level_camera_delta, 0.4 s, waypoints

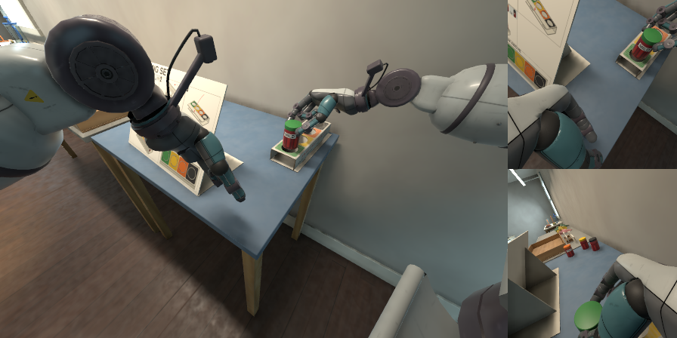R 125 276 508, -74 63 -23, -30 -1 95, 29, tips 22 23 153, 22 87 155, 9 56 79. L -35 269 239, 59 72 -37, 23 -59 -77, 4, tips 21 -41 153, 24 -76 155, 9 -55 93. Base. Head -40 42. Camera 409, 0 67 74, 100 0 0

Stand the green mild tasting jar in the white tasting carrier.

R499525502500500500484t503522496i503479495m500500500 L500500501501500500501t500500500m500500499 B500500500
